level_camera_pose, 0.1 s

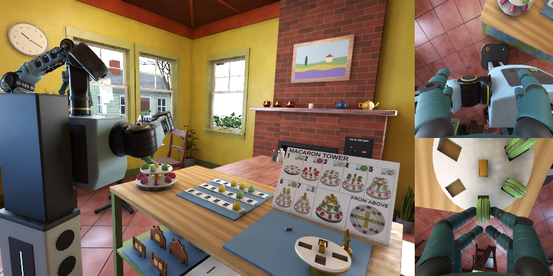R -348 308 1240, 0 100 0, -54 0 -84, 18, tips 19 -18 131, 19 17 131, -19 10 129, -19 -9 128. L -567 -2 949, 0 100 0, 94 0 -35, 112, tips 19 66 131, 19 -66 131, -19 -66 131, -19 66 131. Base. Camera 451, 0 14 99, 100 -3 0
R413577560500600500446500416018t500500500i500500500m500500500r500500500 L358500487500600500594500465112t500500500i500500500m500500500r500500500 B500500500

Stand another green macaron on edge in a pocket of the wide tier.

R413577560500600500446500416003t500505498i500492497m500500499r500500499
